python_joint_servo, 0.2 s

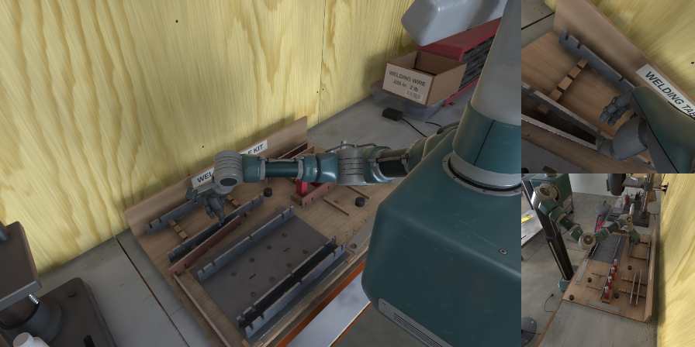R joints 51 17 -60 82 26 -82 56, 609 8 81, -14 1 -99, 99 -6 -14, 22, tips 15 28 124, 24 64 126, 6 66 125, -10 40 66, -22 39 59. Torso joints 795. Base. Camera 22 350 749, 58 -53 -62, -70 -71 -6
arm.servo_j([0.892, 0.289, -1.055, 1.439, 0.462, -1.430, 0.983])
arm.gripper.move(0.022)
arm.move_thumb(0.015, 0.028, 0.124)
arm.move_index(0.024, 0.064, 0.126)
arm.move_middle(0.006, 0.066, 0.125)
arm.move_ring(-0.010, 0.040, 0.066)
arm.move_little(-0.022, 0.039, 0.059)
torso.move(0.795)
base.move(0.000, 0.000, 0.000)

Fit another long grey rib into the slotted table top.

arm.servo_j([0.875, 0.285, -1.061, 1.418, 0.446, -1.402, 0.985])
arm.gripper.move(0.013)
arm.move_thumb(0.015, 0.032, 0.124)
arm.move_index(0.024, 0.057, 0.126)
arm.move_middle(0.006, 0.061, 0.125)
arm.move_ring(-0.010, 0.041, 0.065)
arm.move_little(-0.021, 0.039, 0.059)
